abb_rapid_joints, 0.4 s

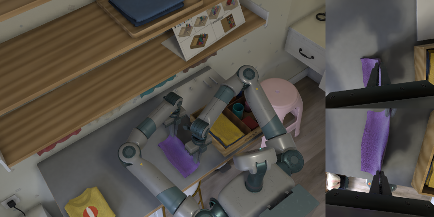R joints 116 15 -93 125 -68 74 -73, 387 33 64, 0 9 -100, 0 -100 -9, 5. L joints 102 16 -87 92 -79 101 -103, 590 31 63, 0 8 -100, 0 -100 -8, 7. Torso joints 548. Base. Camera -320 573 1588, 55 -30 -78, -57 -82 -8
T_ROB_R: MoveAbsJ [116.4,14.7,-93.0,124.6,-68.5,74.5,-72.7], vmax, fine, tool0;
T_ROB_R: g_MoveTo 4.5;
T_ROB_L: MoveAbsJ [102.4,16.3,-86.6,92.4,-78.9,100.7,-103.1], vmax, fine, tool0;
T_ROB_L: g_MoveTo 7.1;
Set_torso [547.8];
Set_base [0.0,0.0,0.0];

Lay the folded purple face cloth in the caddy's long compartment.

T_ROB_R: MoveAbsJ [119.2,20.2,-91.0,125.9,-63.7,77.1,-76.3], vmax, fine, tool0;
T_ROB_R: g_MoveTo 2.7;
T_ROB_L: MoveAbsJ [107.4,11.6,-88.9,87.2,-74.4,99.8,-103.7], vmax, fine, tool0;
T_ROB_L: g_MoveTo 2.2;
Set_base [0.1,-0.1,0.0];
